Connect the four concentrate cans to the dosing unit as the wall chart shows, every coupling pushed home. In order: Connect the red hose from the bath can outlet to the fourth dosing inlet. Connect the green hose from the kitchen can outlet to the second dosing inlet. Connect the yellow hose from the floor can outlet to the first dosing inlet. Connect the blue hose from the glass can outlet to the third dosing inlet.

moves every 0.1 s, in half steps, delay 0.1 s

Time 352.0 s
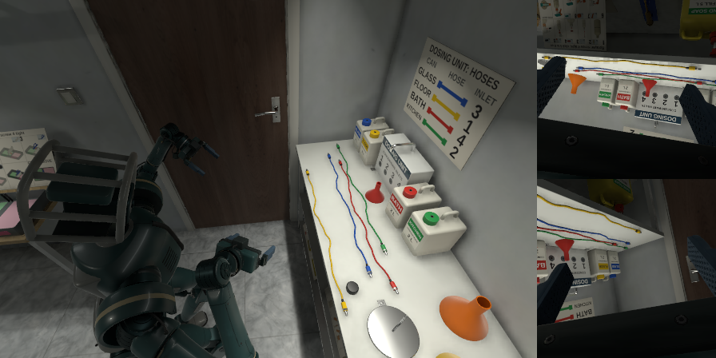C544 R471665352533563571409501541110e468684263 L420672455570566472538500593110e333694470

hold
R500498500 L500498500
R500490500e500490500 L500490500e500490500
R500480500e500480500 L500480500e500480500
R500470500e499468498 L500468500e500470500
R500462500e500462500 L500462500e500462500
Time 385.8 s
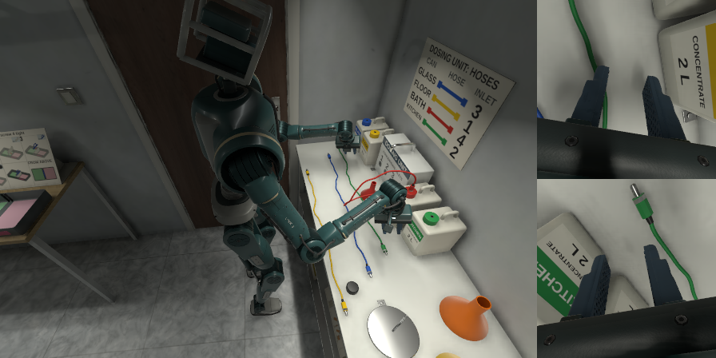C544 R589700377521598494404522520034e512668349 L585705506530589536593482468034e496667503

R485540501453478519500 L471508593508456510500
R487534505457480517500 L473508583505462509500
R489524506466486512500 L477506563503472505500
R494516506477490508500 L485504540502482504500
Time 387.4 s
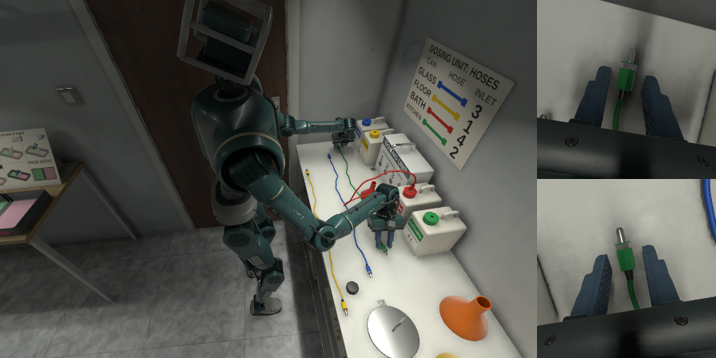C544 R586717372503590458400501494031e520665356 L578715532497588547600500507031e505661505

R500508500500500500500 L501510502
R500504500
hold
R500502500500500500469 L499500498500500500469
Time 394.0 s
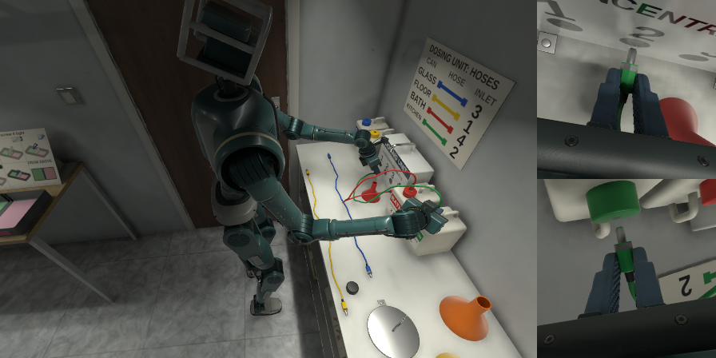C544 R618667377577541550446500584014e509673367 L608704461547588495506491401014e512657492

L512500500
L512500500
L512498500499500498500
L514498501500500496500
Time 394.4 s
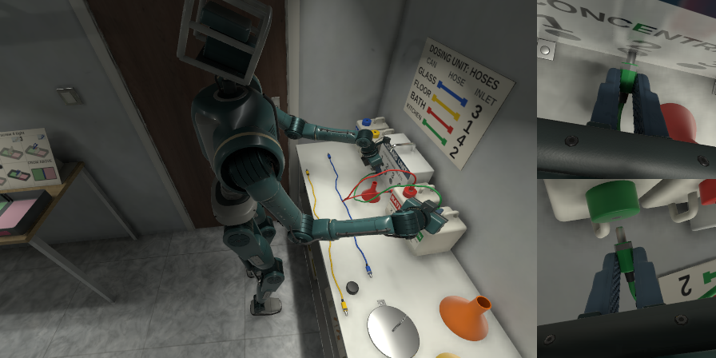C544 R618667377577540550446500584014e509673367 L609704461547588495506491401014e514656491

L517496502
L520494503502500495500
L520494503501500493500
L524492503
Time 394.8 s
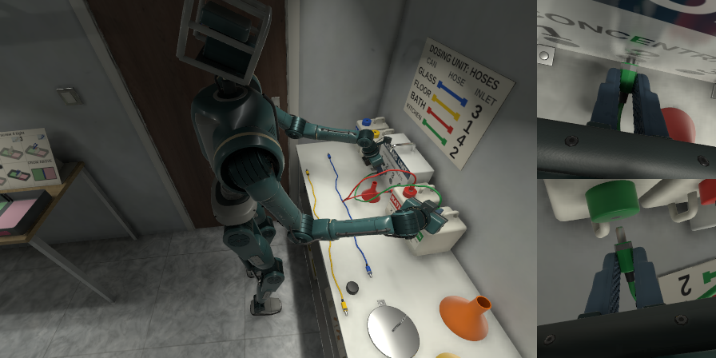C544 R618667377577540550446500584014e509673367 L611704461548588495506491401014e515655491

L527492504500498491500
L530490504
L502502499500500500500
hold
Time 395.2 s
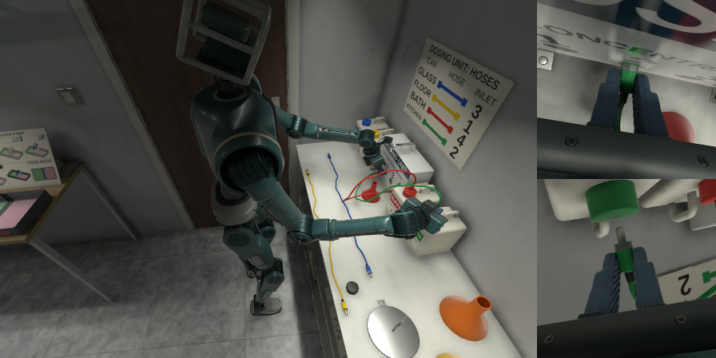C544 R617667377577540550446500584014e509673367 L612704461548588495506491401014e516654490

hold
L503502501
hold
hold
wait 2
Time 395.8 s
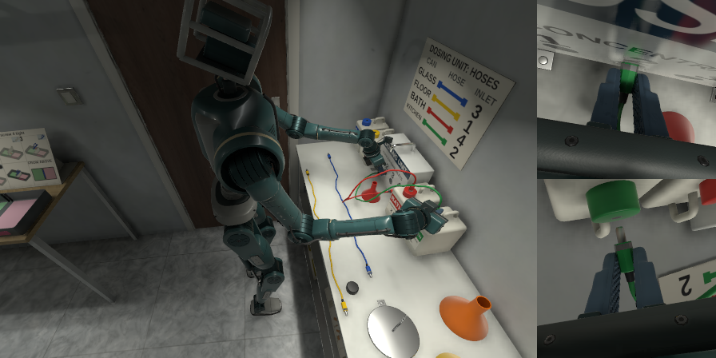C544 R618667377577540550446500584014e509673367 L612704461548588495506491401014e515655490

hold
L500500500
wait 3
L500500500500500500516
R500504500
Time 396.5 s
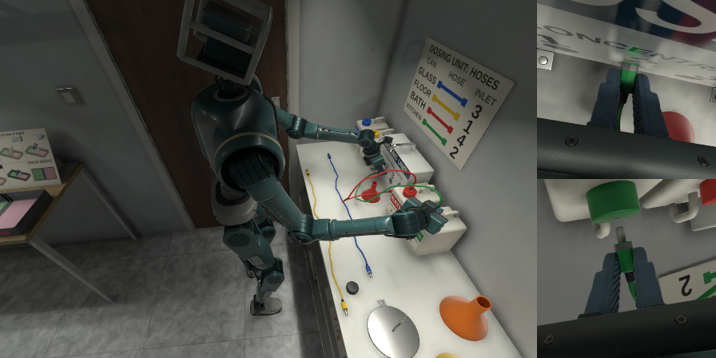C544 R618667377577541550446500584014e509673367 L612704461548588495506491401017e515655490

R500508500
R500512500
R500512500
R500512500 L500502500
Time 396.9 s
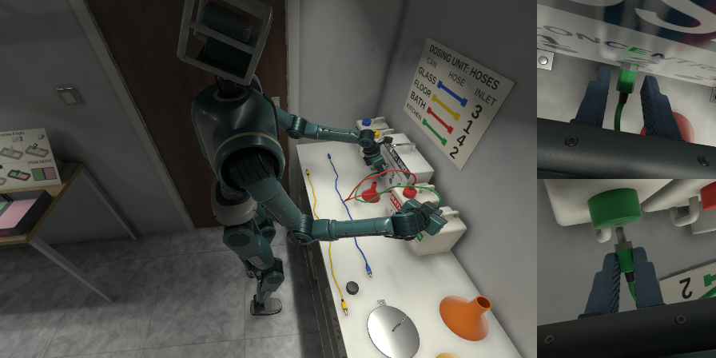C544 R618669377577541550445500584014e508673367 L612704461548588495506491401030e515655490

R500512500
R500512500 L498498501
R498516501 L496494500
R497520499497500504500 L494492501
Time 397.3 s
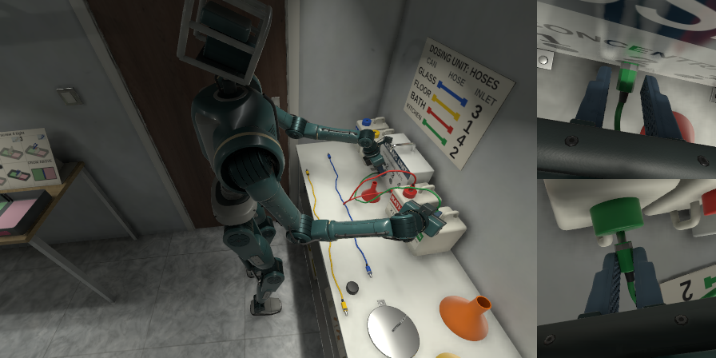C544 R618670377577540550446500584014e507673367 L612704461548588495506491401030e515655490

R499522498 L491492500
R500522500497500506500 L491492500
R499526498 L493492499
R499530498 L496492500
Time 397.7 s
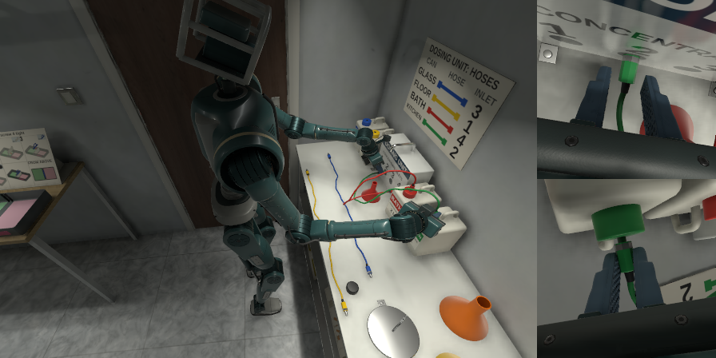C544 R618671377577540549446501584014e507674367 L610702462548588495506491401030e514656492

R497534499498498508500 L496492500
R497538499 L496492500
R497544499495500512500 L495494498
R497548499 L496494500
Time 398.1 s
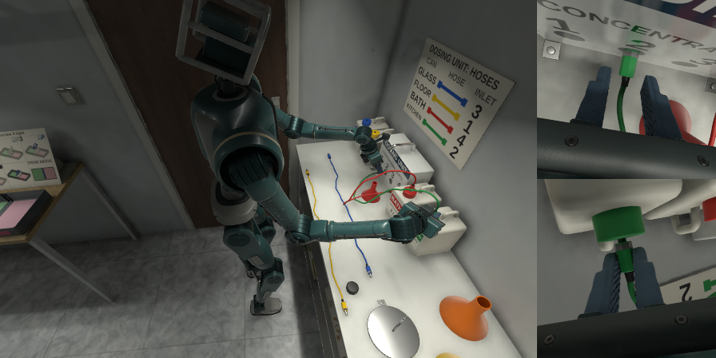C544 R618673377577540550446501584014e507674367 L608699462548588495506491401030e513657493

R504496498502500499500 L506506499
hold
hold
R502496499
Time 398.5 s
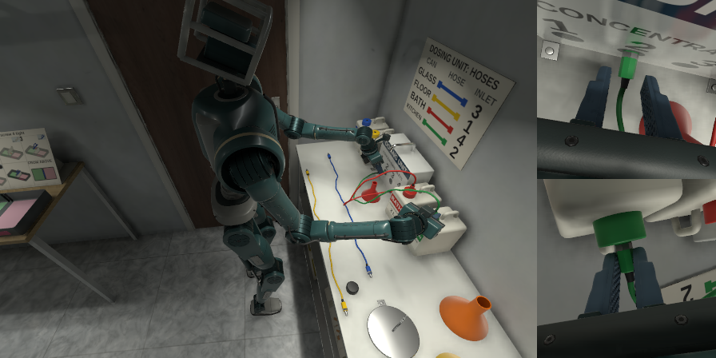C544 R618673377577540550445500584014e507674368 L609700461548588495506491401030e513657493

hold
R502496499499500498500
R502496499499500498516
hold
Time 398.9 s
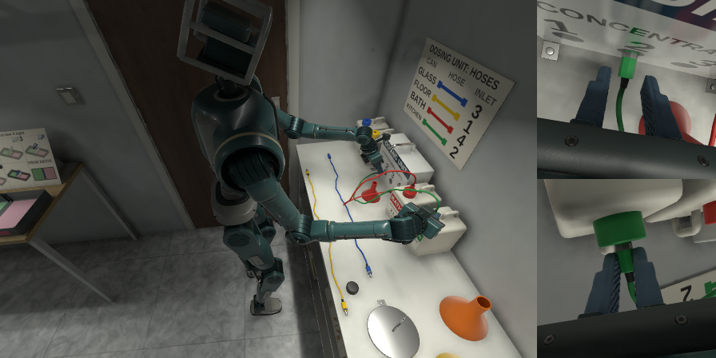C544 R618673377577540550445500584015e507674368 L609700462548588495506491401030e513657493

hold
hold
R493498495 L497498499
R482496487 L494494501
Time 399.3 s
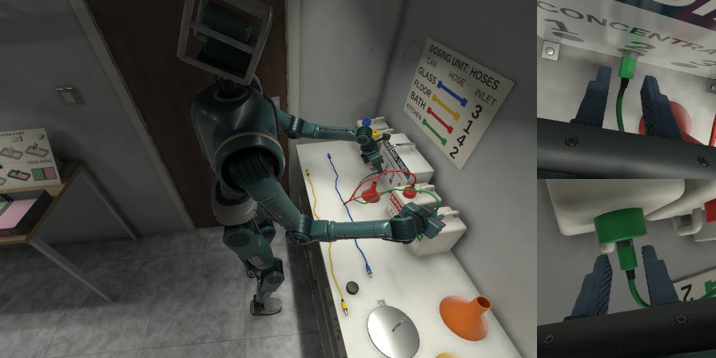C544 R618672377577540550445501584030e507674367 L609700461548588495506491401030e513657493

R464496476496498502500 L483486502500496500500
R445500466491496505500 L471478505499490498500
R431510458478490510504 L453476505496480497504
R425524454465484515500 L437478509495466498500
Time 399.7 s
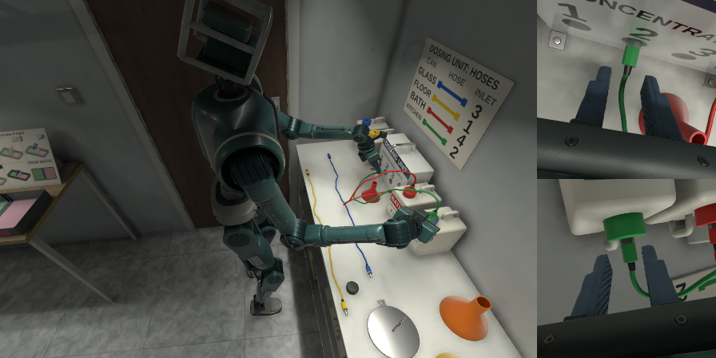C544 R607672370574546549443505582034e500676362 L602696462549587498513490401033e509660496

R424536453456480519500 L425486513495458498500
R421542452451480522500 L417494515495452498500
R421544452449478523500 L414504517495450498500
R421544452447478524500 L414512517495450498500
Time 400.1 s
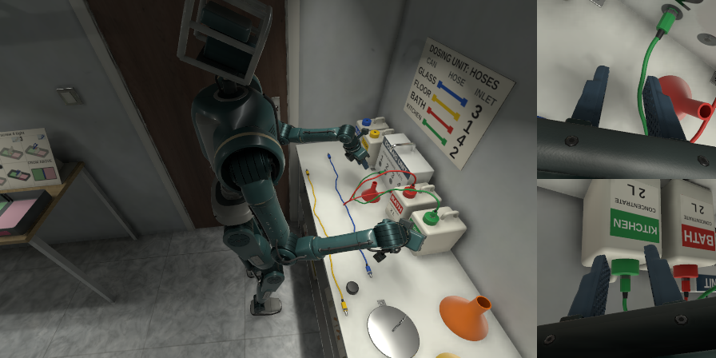C544 R593679361561568541432520570034e495676352 L588694465549587508540486409034e500666497

R423544451447478524500e465484432 L414518517495450498500
R421542452448478526500e464482433 L414520517495450498500
R420542450450478525500 L414522517496450497500
R420542450449480523500 L414522517496450497500e437524489
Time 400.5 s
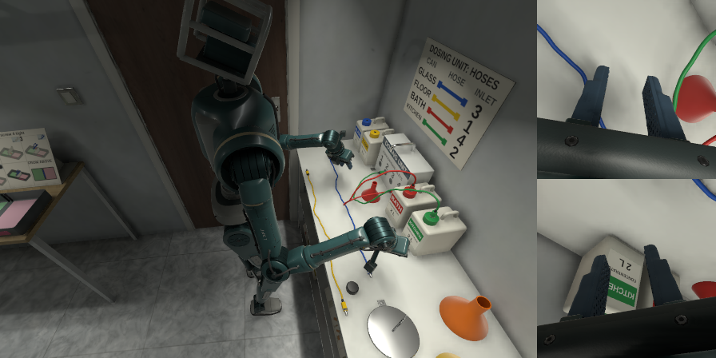C544 R576688351542589519418529549034e487674339 L570697469546586522569481430034e487674495

R423542451449480523500 L414522517495452498500
R423542451449478523500 L413520520496452500500
R422542449449478523500 L412520518496450500500
R422540449449480523500e461470453 L414518517496450497500
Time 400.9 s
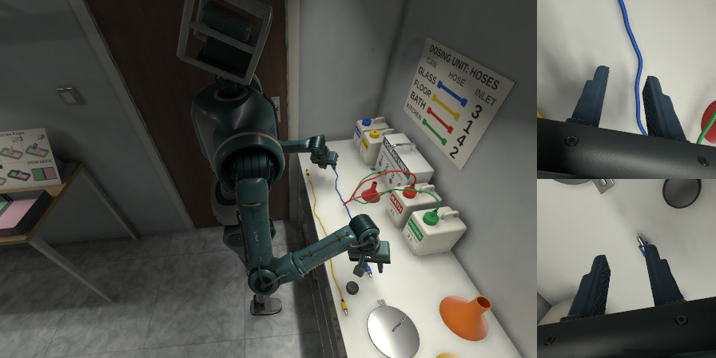C544 R557698339525596486406527521034e476668326 L549702473535587535590478463034e469679491

R423540451449480523500e464468456 L416518516496452497500
R423540451449480523500e466468459 L416518516496452497500
R434534458457482521500e474472469 L426516515497458499500e449500494
R451524470467488515500 L445512512497468499500e466498505
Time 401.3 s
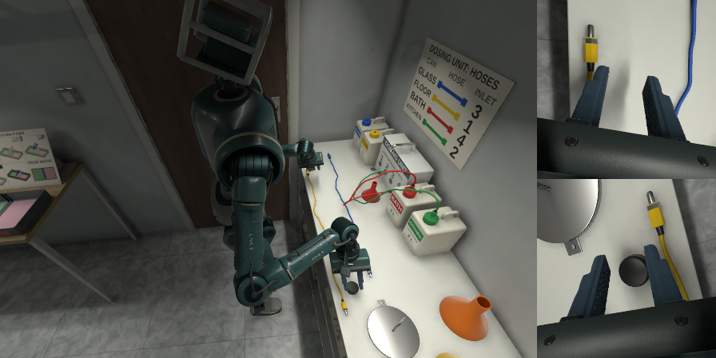C544 R542706329514589456401515499034e468662318 L532706477524587542597475495034e456680488

R472514481480494509500 L468508508498482501500
L486504503
R498502496
L502500499500500500500
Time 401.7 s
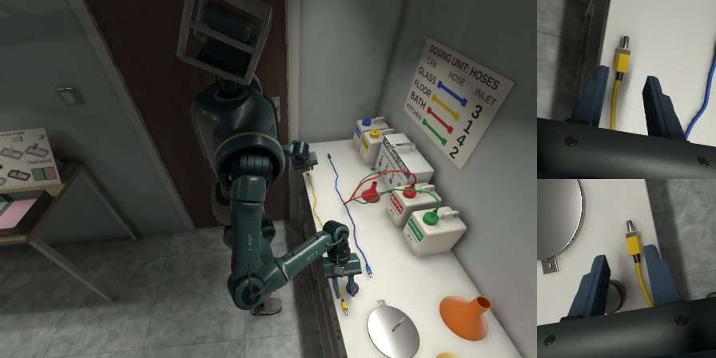C544 R538708326512585448401511495034e467660316 L528707478521588543597476503034e453680488

hold
R499506498500498504497 L502506504500498504497
R498518492500498509500 L502516508500498512497
R498528488500500513500 L505526513498498517500
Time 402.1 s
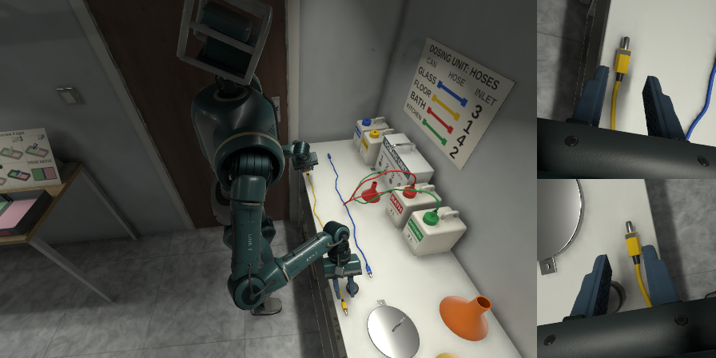C544 R538709326510585448401508494031e468660316 L528708479517589543598479505031e455680488

R497536486501500515500 L505534518498496522500
R497536486500498513500 L502536517498496522500
R499534489 L501532511499498519500
R500526496 L500524504500500512500
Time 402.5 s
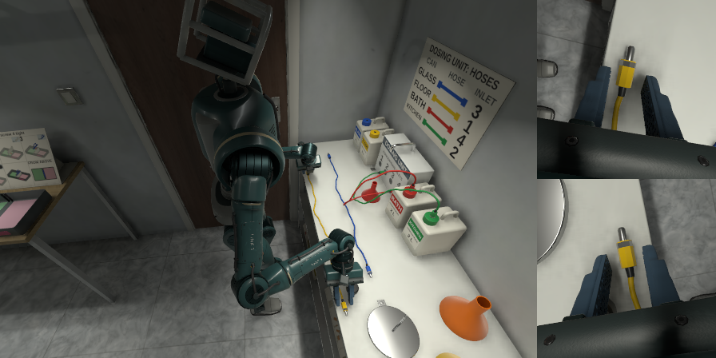C544 R537716323503586449400500494031e469661317 L529715482504590542599492507031e458680487

R501516497 L498516501
L498508501
L500502500501500502500
hold
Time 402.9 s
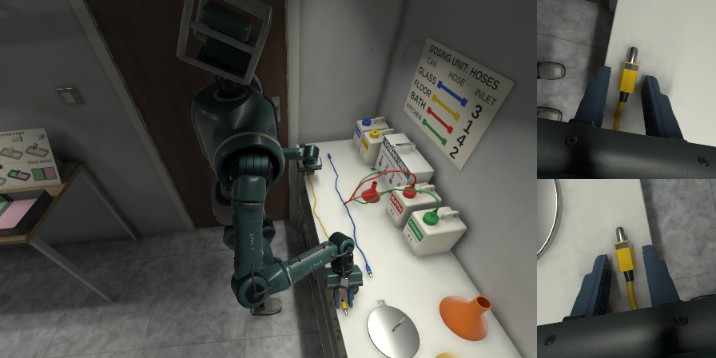C544 R537718323503586449400500494031e469662318 L529717482501591542600496507031e460680486

R500504500500500500469 L501502502500500500469
hold
hold
hold
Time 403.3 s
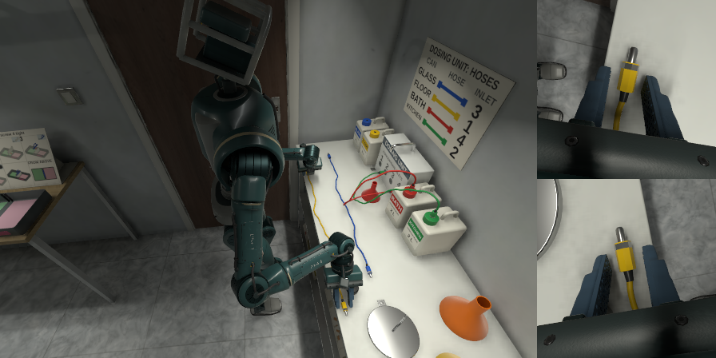C544 R537718323503586449400500494031e469662318 L529717482500591542600497507031e460680486

hold
hold
hold
hold
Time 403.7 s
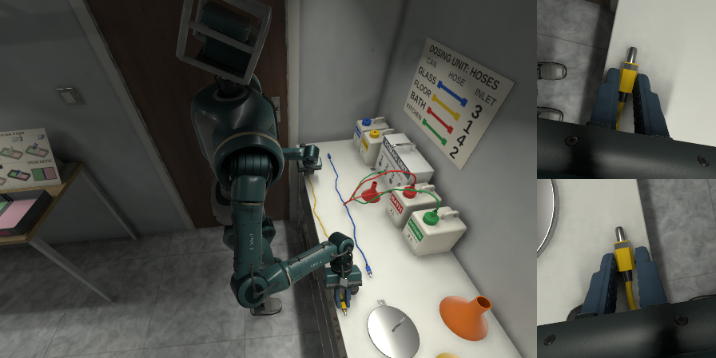C544 R537718323503586449400499494016e469662318 L529717482500591542600496507014e460680486

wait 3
R502502499
hold
hold
R501490502 L502488499500500491500
R502474508501498497500 L506472499499500482500
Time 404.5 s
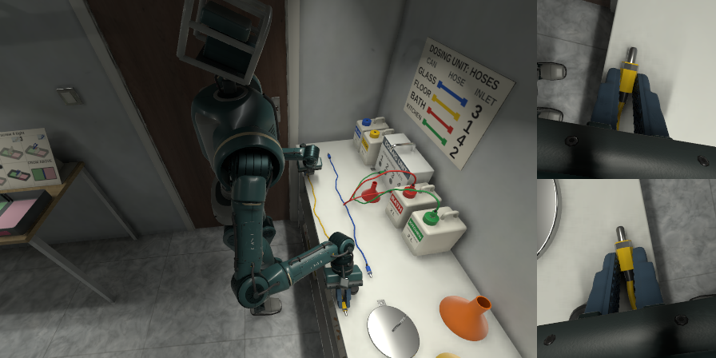C544 R537718323503586449400499494014e469662318 L529717482500591542600497507014e460680486

R507452526499492494500e503490489 L517452507494494472500e484498516
R511440546499482489500 L531440519485486465500e491498516
R515438574498474483500 L548438533475480466500
R512444598498468480500 L558442539469476472500
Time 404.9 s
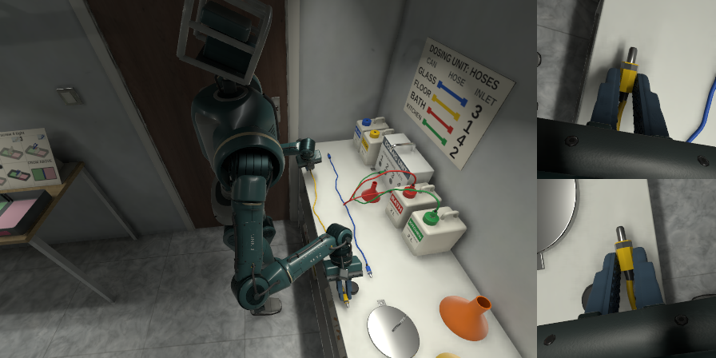C544 R539710328510585449401504487014e470660316 L533708484515591538597478512014e457680489

R505450613497466479500 L560448540468476474500
R501456618500466479500e517522527 L557454537468478474500
R498458622501468481500e523528538 L554458532470478475500
R497462625502470483500e527536549 L552460529471480477500
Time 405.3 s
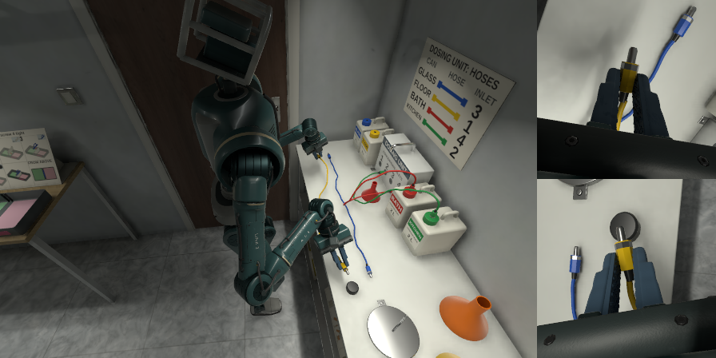C544 R540698353537581455410520461014e473665322 L546696492531593518586465537014e464680487

R498466626504470486500e531540561 L549464528472480479500
R499468628507470487500e521544575 L549466528472480479500
R505468630507468487500e493548600 L548466526473480480500
R509470629508468489500e469546619 L548466526475482479500
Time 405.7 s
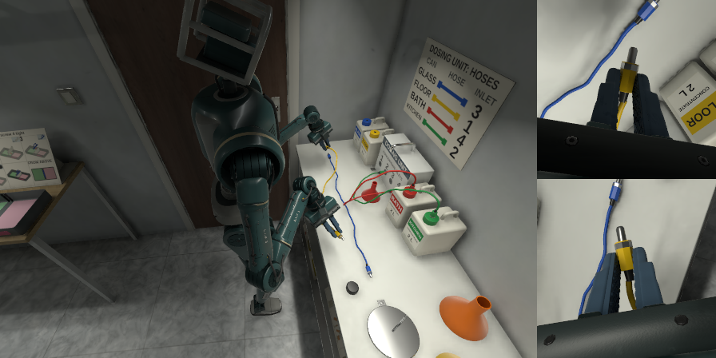C544 R540691376552578465421529446014e478672333 L555689497542591506575462554014e469680485

R518472629509466491500e491532605 L547466524474482478500
R524474628510466492500e527518579 L547468524474480478500
R535476627511466492500e550510566 L549468523472480479500
R543478625513464495500e554504562 L549468523473480480500
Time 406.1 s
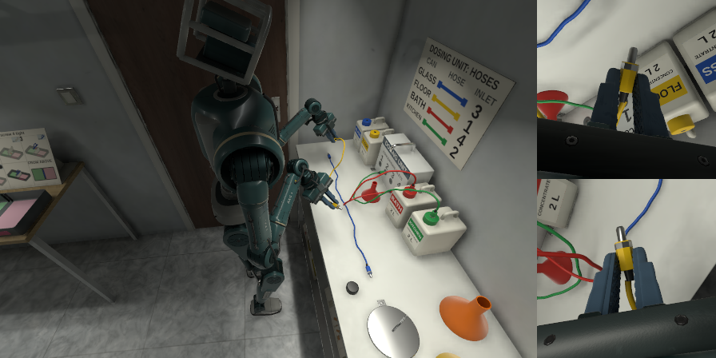C544 R544684407565575486441539430014e480680358 L566681503556582495559464573014e478678482

R554480623514462497500e557500558 L547468524474480478500
R561484620515462499500e560494552 L547468524474480478500
R571490614515462499500e562488543 L546468523474482478500
R578494606516462500500e566482537 L546468523475482479500
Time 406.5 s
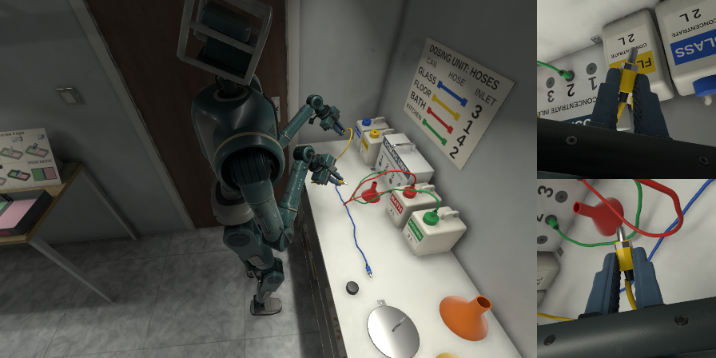C544 R554680429568573508459546421014e490679367 L575675508568572489544471585014e483676481

R588498598516462500500e567478532 L546470523473482480500
R594502590516464500500e569474526 L545470521475482479500
R601508584517466502500e572468523 L544470522476482481500
R602512574517466502500 L543472520477482483500
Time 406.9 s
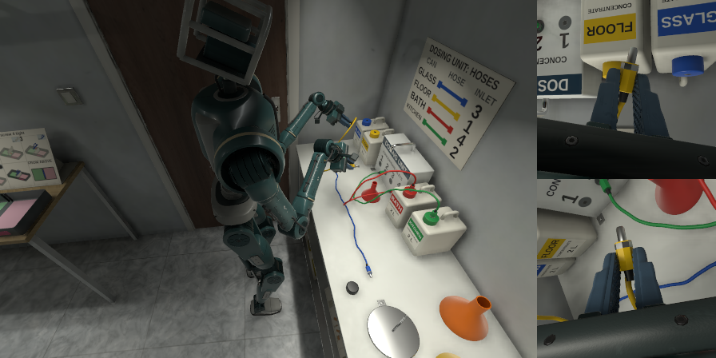C544 R572679451563571532481554418014e504675375 L585669512580559486530482594014e490674479

R604518566516468500500 L541472521477482483500
R600520557513472500500 L537476518479484482500
R582516542512480500500 L528480514483488486500
R557512526507486501500 L519486510491492491500
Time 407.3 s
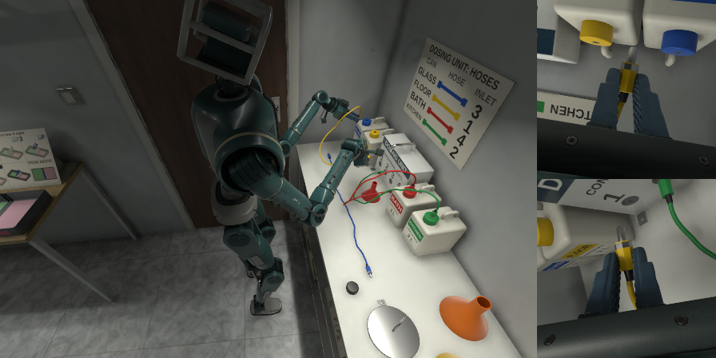C544 R593683466552567552500561421014e518666381 L594663517588546487516496599014e496670476

R530508509505492502500 L509492504495496496500
R512502500503498501500
hold
hold
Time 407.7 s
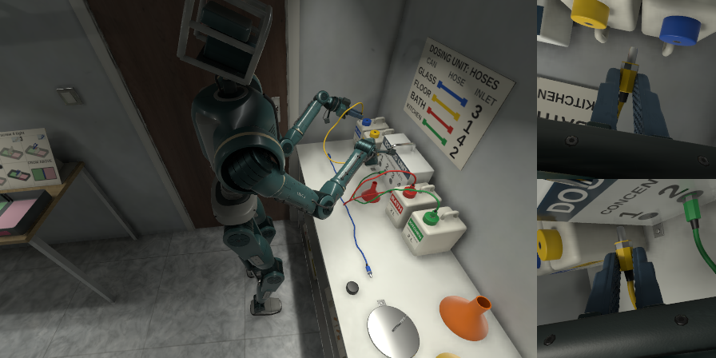C544 R600685469548566558505564423014e523662383 L596661518590542489512500599014e498669476

hold
hold
hold
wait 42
R503512505 L510500490
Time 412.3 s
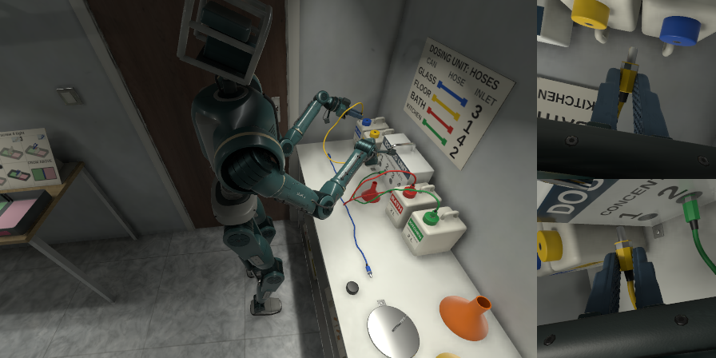C544 R600685469548566558505564424014e523662383 L596661518590542489513500599014e498669476

R505524513 L523500476e505496493
R507540521 L540502460e502498499
R507548526501500502500 L548502451e505498497
R509554525 L548506451500498500500e509494488
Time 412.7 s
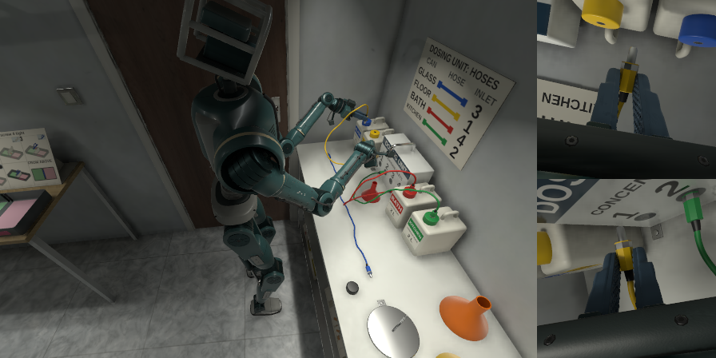C544 R601691472548566558505564423014e523661385 L602661512590542489513500599014e498669475

R508550523 L541506455e509494491
R509546513 L530510468e501498502
R507542505 L517516481e495504507
R505534502 L510516490
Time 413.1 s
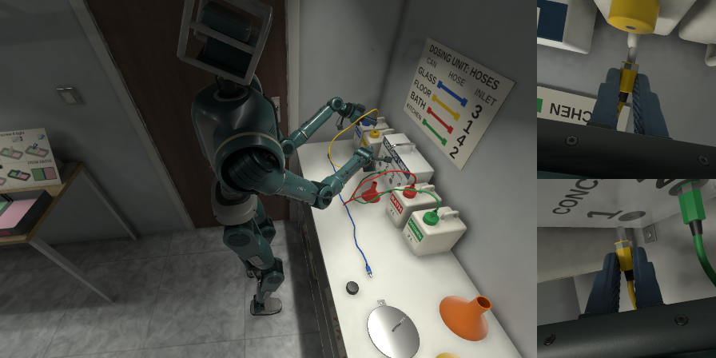C544 R603701476548566558504564424014e524659391 L610663504590542489512500599014e500668474

R503522501 L508512493
R502510499
R502504499 L501502497
hold
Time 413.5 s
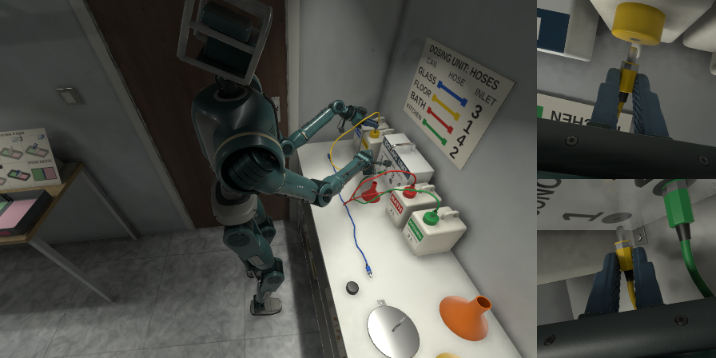C544 R604705476548566558504565424014e524658393 L611666503590542489512500599014e500668474

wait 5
R504498500
R508498502
R511498503
R511500503
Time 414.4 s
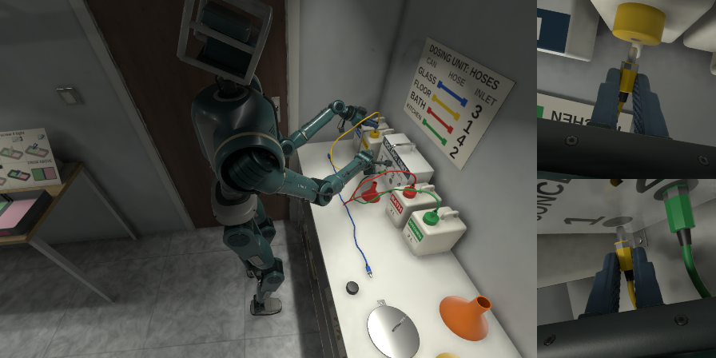C544 R605705477548566558504565424014e525656394 L611666503590542489512500599014e499668474

R512498500
R512498500
R513498500
R517498498499502498500
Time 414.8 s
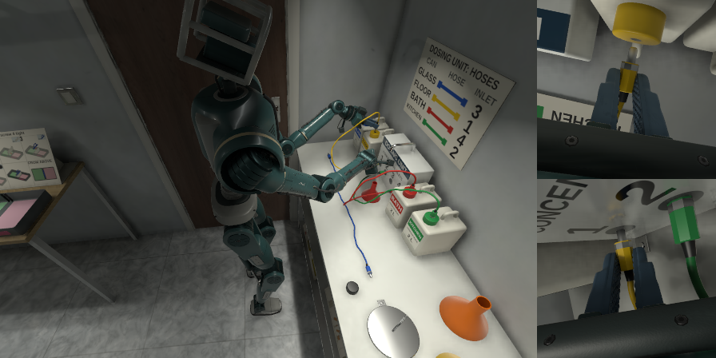C544 R607705477547566558504564424014e526654395 L611666503590542489512500599014e499668474

R520496498500504496500
R520496498
R521494497502504495500
R526494497501504493500
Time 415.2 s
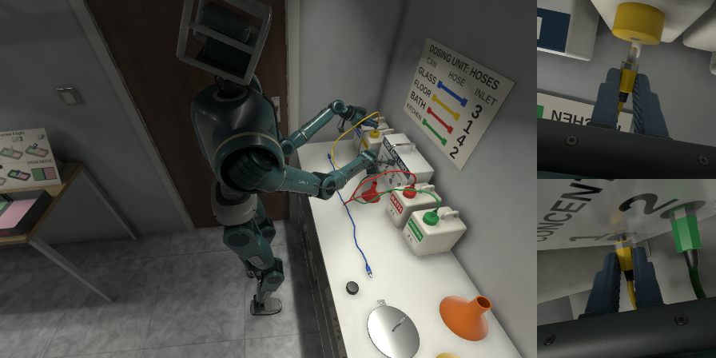C544 R609705477548566558504564423014e528652396 L611665503590542489512500599014e499668474

R530492497
R530492497501506493500
R502502499500500500500
hold
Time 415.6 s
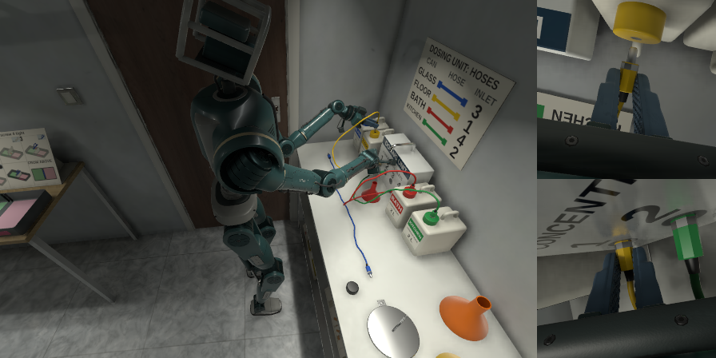C544 R610705477549566557504564423014e528651397 L611665503590542489512500599014e499668474

hold
hold
hold
hold
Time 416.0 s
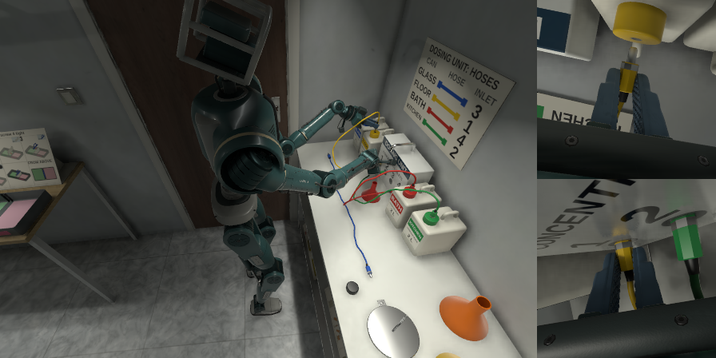C544 R610705477548566558505564423014e528652397 L611666503590542489512500599014e500668474

hold
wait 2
R502502499500502500516 L500502500
L501506502
L503510501
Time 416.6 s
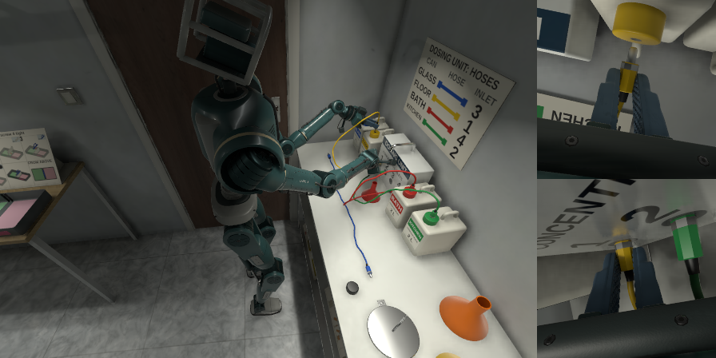C544 R610705477549566558504564423017e528652397 L611666503590542489512500599014e499668474

L500512500
L500512500
L500514500
R499498498 L500514500
